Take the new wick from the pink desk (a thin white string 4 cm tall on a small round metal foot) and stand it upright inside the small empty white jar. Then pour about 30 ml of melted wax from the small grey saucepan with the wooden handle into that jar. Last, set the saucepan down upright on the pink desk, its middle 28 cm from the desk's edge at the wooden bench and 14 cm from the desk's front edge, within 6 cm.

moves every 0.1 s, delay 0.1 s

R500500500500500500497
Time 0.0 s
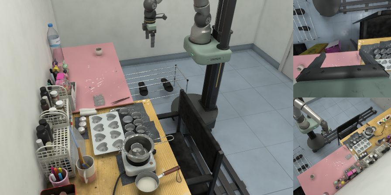C538 R502678612500600500526500403110e565579663

R497502502
R493505504500500501492
R486510508499500503500
R479516512499500505489
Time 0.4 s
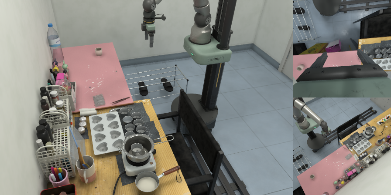C538 R500680613499600500526500403099e564579663

R471522516499501506500
R464526519498501507489
R461528522498500507500
R460528523498500508488
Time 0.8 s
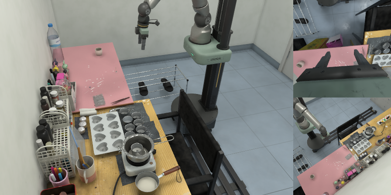C538 R487690621490599498525500403077e559582662

R461528522498501508500
R461528522498501508489
R460528522498501508500
R461528522498501508491
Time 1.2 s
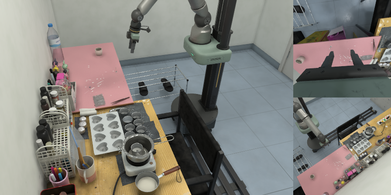C538 R467704632477597495524500403054e544589662

R462529522498500508500
R463531521498500507496
R466534519498501506500
R469537517499501504500
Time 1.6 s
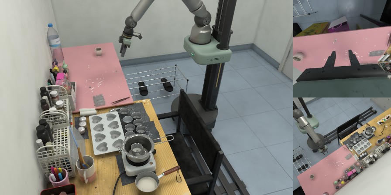C538 R451718641468594492523500403041e531599665

R474536515500500503500
R479533512
R486525508
R491517505
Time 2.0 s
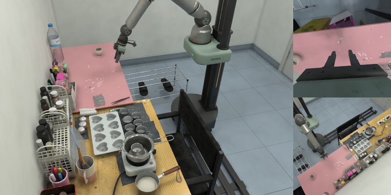C538 R442732647465594492523500403041e520610667

R496508502
R499503501
R500500500
hold
R500500500499500500493
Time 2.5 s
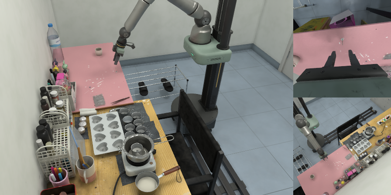C538 R440735648465593492523500403041e519612667

R500503500
R500509500500500500491
R501515499
R501520499500500500495
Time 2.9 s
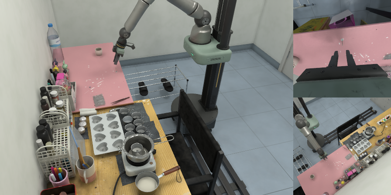C538 R440737647465593491523500403025e517614667

R500520499
R500517499
R500510500
R501504500
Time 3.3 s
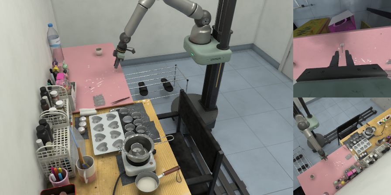C538 R441744647465593491523500403020e515618666

hold
R500499500500500500480
hold
hold
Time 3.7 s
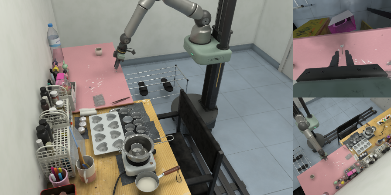C538 R441745647465593491523500403001e514619666

hold
hold
hold
R500495500
R500488500
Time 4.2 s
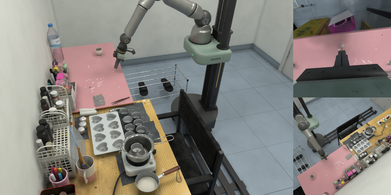C538 R441745647465593491523500403001e515618666

R500477500
R498469503500501500500
R492466513500502500500
R485470524500504500500
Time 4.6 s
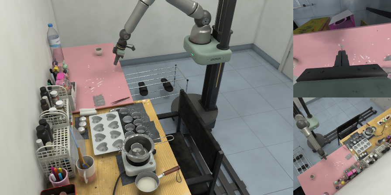C538 R440736647465593492523500403001e518613667

R477482535500506500500
R473494541500507500500
R471501545500507500500
R471502545500507500500
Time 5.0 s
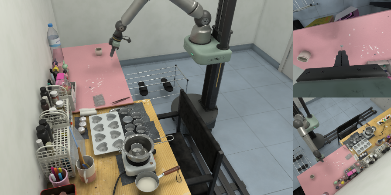C538 R431728662464593495515500401001e518611675

R471502545500508500500
R471502544500508500500
R472502544500507500500
R472502545500507500500
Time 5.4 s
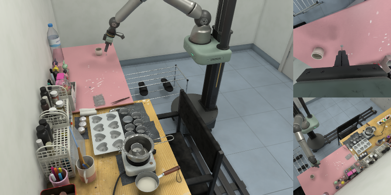C538 R417729684465594499502500400001e510622687

R471502545500508501500
R472501543501507501500
R475501539501506500500
R479501532500506500500
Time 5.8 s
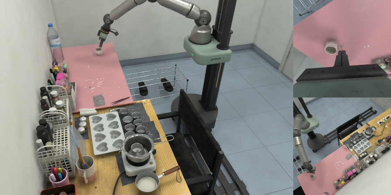C538 R405729703465593503491500400001e505635694

R485501523
R491501513500502501500
R496500506
R499500502
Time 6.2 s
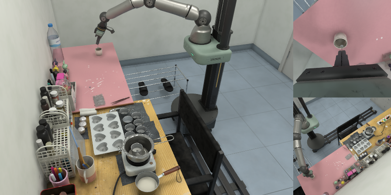C538 R399730712464593505486500401001e503642697

hold
hold
R500505500
R500511500
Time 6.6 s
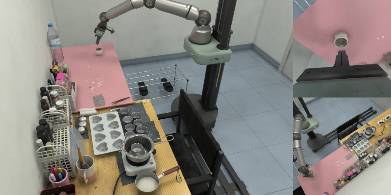C538 R399730712464593505486500401001e503642697

R501519500
R501524500
R500524501
R500521501
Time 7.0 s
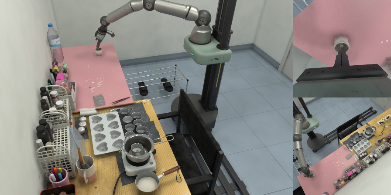C538 R399740712464593505486500401001e502648698

R500514500
R500509500
R500504500
hold
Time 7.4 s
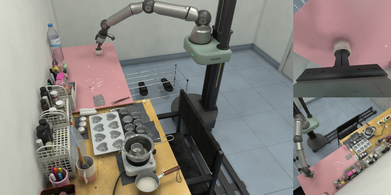C538 R399744712464593505486500401001e501650698

hold
hold
R500500500500500500510
R500500500500500500508
hold
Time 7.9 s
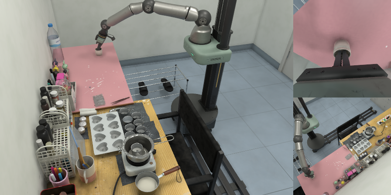C538 R399744712464593505486500401009e501651698

hold
R500498500
R500494500
R500486500
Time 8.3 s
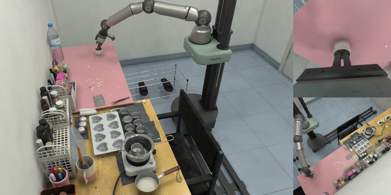C538 R399743712464593505486500401008e501650698

R500477500
R500471500
R500470500
R500475500
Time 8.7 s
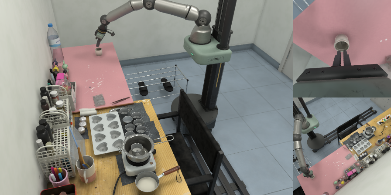C538 R399732712464593505486500401008e503642697

R500483500
R500491500
R500497500
hold
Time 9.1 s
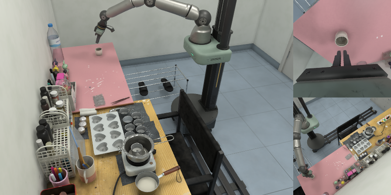C538 R400727712464593505486500401008e504639697

R500500500
hold
B500501500
B500505500
B500511500
B500518500
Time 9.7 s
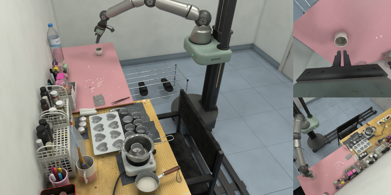C538 R400727711464593505486500401008e504639696

B500524500
B500529500
B500534500
B500539500
